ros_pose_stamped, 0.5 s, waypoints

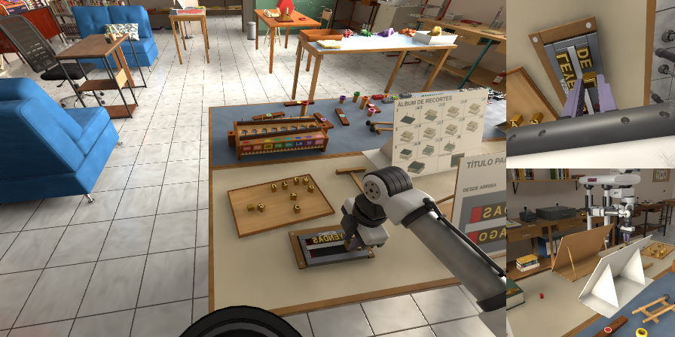R 493 -306 71, 1 -1 -100, -100 -1 -1, 20. Base. Head -8 43. Camera 252 -11 601, 72 -10 -69, -14 -99 0
pose: {position: {x: 0.4926, y: -0.3061, z: 0.0713}, orientation: {x: -0.710, y: 0.704, z: -0.006, w: 0.000}}
gripper: {position: 0.0202}
base: {forward: 0.0000, left: 0.0000, turn_left: 0.000}
head: {pan: -0.141, tilt: 0.755}

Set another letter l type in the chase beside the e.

pose: {position: {x: 0.4930, y: -0.3061, z: 0.0621}, orientation: {x: -0.709, y: 0.705, z: -0.005, w: 0.000}}
gripper: {position: 0.0002}
base: {forward: 0.0000, left: 0.0001, turn_left: 0.000}
